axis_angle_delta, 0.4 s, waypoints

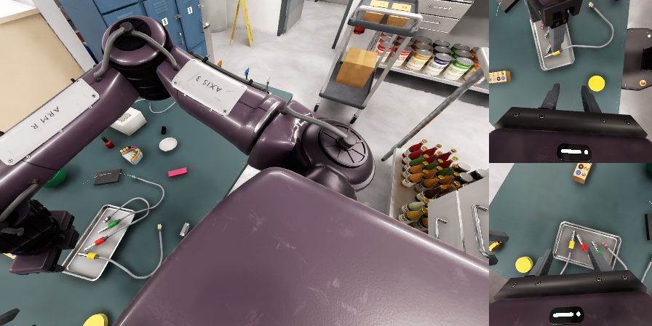R 501 105 133, 29 22 -93, 63 -78 1, 70. L 436 224 147, 16 -35 -92, -99 -1 -17, 42. Base. Camera 92 -59 611, 29 -49 -83, -86 -51 0

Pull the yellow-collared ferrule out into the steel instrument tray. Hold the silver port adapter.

done
